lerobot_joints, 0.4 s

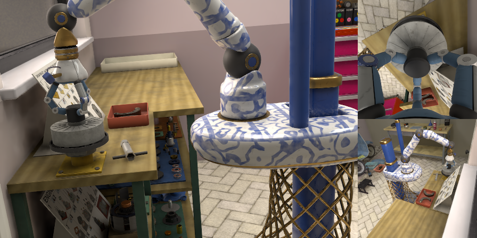R joints -21 29 -11 89 6 63 63, 543 117 949, 0 1 -100, 59 -81 0, 42, tips 0 -30 131, 25 13 130, -25 14 130. Torso joints 478. Camera 325 1209 1225, -5 -96 -28, -99 8 -7
{"j1.pos": -21.1, "j2.pos": 29.1, "j3.pos": -10.7, "j4.pos": 88.6, "j5.pos": 6.1, "j6.pos": 62.6, "j7.pos": 62.6, "grip.pos": 29, "thumb_x.pos": 0.0, "thumb_y.pos": -30.1, "thumb_z.pos": 131.0, "index_x.pos": 25.1, "index_y.pos": 13.3, "index_z.pos": 130.0, "middle_x.pos": -24.7, "middle_y.pos": 13.9, "middle_z.pos": 129.7, "t1.pos": 478.0}

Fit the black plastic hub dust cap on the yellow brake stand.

{"j1.pos": -21.7, "j2.pos": 28.8, "j3.pos": -10.9, "j4.pos": 88.5, "j5.pos": 5.3, "j6.pos": 63.3, "j7.pos": 63.2, "grip.pos": 19, "thumb_x.pos": 0.0, "thumb_y.pos": -11.3, "thumb_z.pos": 123.9, "index_x.pos": 0.2, "index_y.pos": 0.1, "index_z.pos": 113.5, "middle_x.pos": -0.9, "middle_y.pos": -0.1, "middle_z.pos": 114.9, "t1.pos": 477.1}
